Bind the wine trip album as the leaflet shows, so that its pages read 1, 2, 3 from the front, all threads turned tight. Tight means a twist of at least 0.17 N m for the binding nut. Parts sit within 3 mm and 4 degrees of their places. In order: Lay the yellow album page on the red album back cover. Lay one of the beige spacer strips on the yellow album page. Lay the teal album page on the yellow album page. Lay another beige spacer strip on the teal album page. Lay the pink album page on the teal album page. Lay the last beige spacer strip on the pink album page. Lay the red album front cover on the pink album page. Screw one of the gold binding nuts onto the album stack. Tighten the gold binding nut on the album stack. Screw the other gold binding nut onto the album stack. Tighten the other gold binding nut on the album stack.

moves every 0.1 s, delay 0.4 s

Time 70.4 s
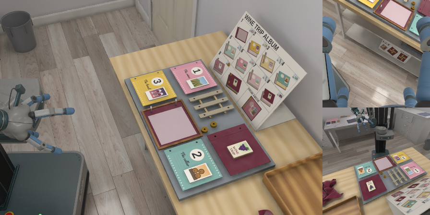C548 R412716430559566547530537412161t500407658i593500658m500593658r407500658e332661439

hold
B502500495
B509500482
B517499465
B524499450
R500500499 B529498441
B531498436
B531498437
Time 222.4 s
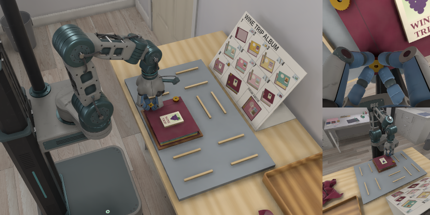C548 R488761491500600500425500434018t500482657i518500657m500519657r481500657e436660456

R500498500500480500500t500494500m500505500r495500500
R500498500500460500500t500499500
R500499500500447500500
R500500500500444500500
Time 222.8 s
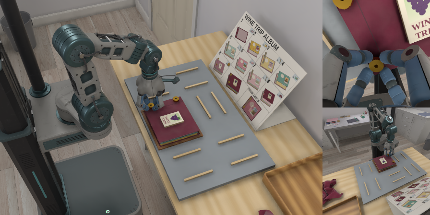C548 R488761491500600500427500431028t500477657i523500657m500523657r477500657e436660456

R500500500500443500500
R500500500500443500500
R500500500500443500500
R500500500500444500500
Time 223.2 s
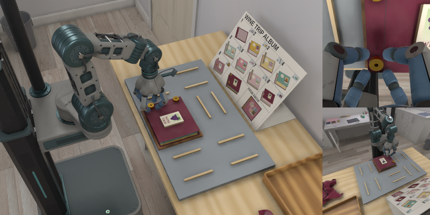C548 R488760491500600500480500402038t500472657i528500657m500528657r472500657e435660455

R500500500500444500500
R500500500500443500500
R500500500500443500500
R500500500500444500500
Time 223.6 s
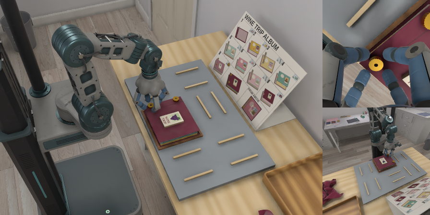C548 R488760491500600500559500419038t500472657i529500657m500528657r472500657e435660455

R500500500500444500500
R500500500500443499500
R500500500500443499500
R500500500499444500500
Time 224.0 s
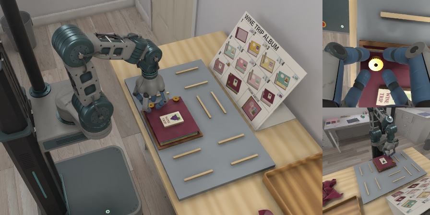C548 R488760491500600501599500490038t500472657i529500657m500528657r472500657e435660455

R500500501499444500500
R500500501500443500500
R500500500500443500500
R500500499500444499500
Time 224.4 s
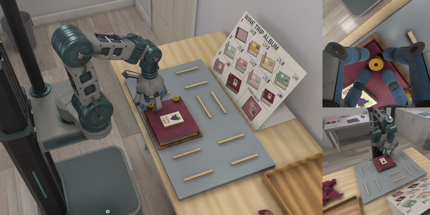C548 R488760491500600501574499567038t500472657i529500657m500528657r472500657e435660455

R500500500500444499500
R500500500500444500500
R500500500499443500500
R500500500500443499500
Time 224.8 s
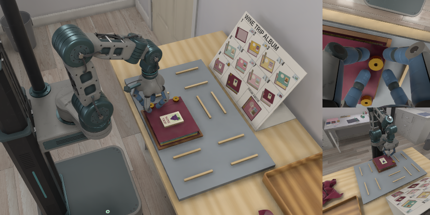C548 R488760491500600500500500600038t500472657i529500657m500528657r472500657e435660455

R500499500500444499500
R500500500500444500500
R500500501500443500500
R500500500500444499500
